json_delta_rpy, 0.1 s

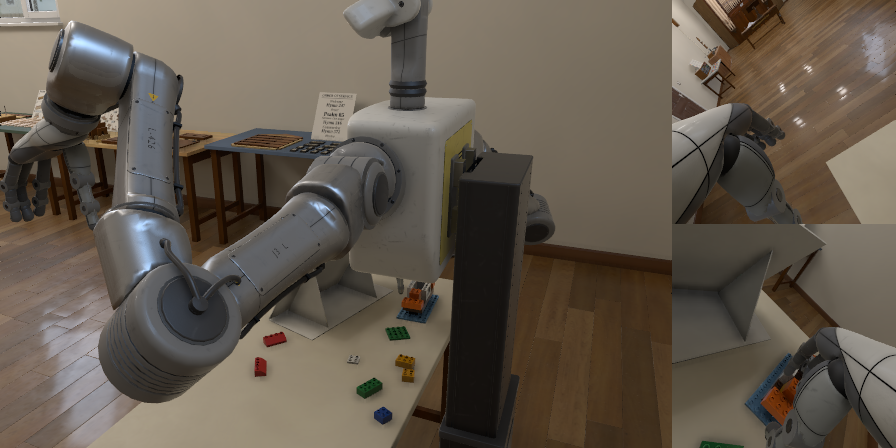R 223 -545 133, 0 -1 -100, 25 -97 1, 42, tips 13 12 130, 16 93 134, 7 47 80, -11 43 71. L 402 450 667, 0 0 -100, -100 0 0, 104, tips 9 10 133, 25 -112 135, 6 -113 135, -11 -113 131. Base. Camera -240 974 917, 38 -86 -34, -92 -40 -2

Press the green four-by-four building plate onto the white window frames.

{"right": {"position": {"x": -0.8, "y": 16.4, "z": -12.5}, "rotation": {"roll": 0.1, "pitch": -0.4, "yaw": 3.2}, "grip": 0.35, "thumb": {"thumb_x": 0.9, "thumb_y": 2.7, "thumb_z": -2.6}, "index": {"index_x": 0.0, "index_y": -1.5, "index_z": -0.9}}, "left": {"position": {"x": 0.5, "y": 0.3, "z": -0.2}}}
